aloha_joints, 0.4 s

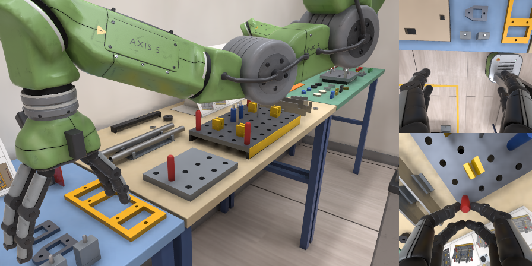R joints 25 26 32 38 141 118 55, 576 -426 965, 0 1 -100, 50 87 1, 14, tips 19 -14 146, 18 15 146, -18 6 143, -18 -7 143. L joints 66 -14 78 48 58 -146 82, 255 585 1053, 0 0 -100, 0 -100 0, 126, tips 18 74 147, 18 -74 147, -18 -74 147, -18 74 147. Torso joints 844. Base. Camera -111 759 1322, 58 -72 -38, -78 -63 -1
[1.152, -0.239, 1.354, 0.836, 1.020, -2.545, 1.438, 1.00, 0.018, 0.074, 0.147, 0.018, -0.074, 0.147, -0.018, -0.074, 0.147, -0.018, 0.074, 0.147, 0.437, 0.462, 0.554, 0.656, 2.457, 2.058, 0.965, 0.11, 0.019, -0.014, 0.146, 0.018, 0.015, 0.146, -0.018, 0.006, 0.143, -0.018, -0.007, 0.143, 0.844, 0.000, 0.000, 0.000]

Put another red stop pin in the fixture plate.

[1.151, -0.238, 1.354, 0.835, 1.021, -2.545, 1.439, 1.00, 0.018, 0.074, 0.147, 0.018, -0.074, 0.147, -0.018, -0.074, 0.147, -0.018, 0.074, 0.147, 0.437, 0.462, 0.554, 0.656, 2.458, 2.057, 0.966, 0.15, 0.019, -0.018, 0.146, 0.018, 0.017, 0.146, -0.018, 0.009, 0.143, -0.018, -0.010, 0.143, 0.844, 0.000, 0.000, 0.000]
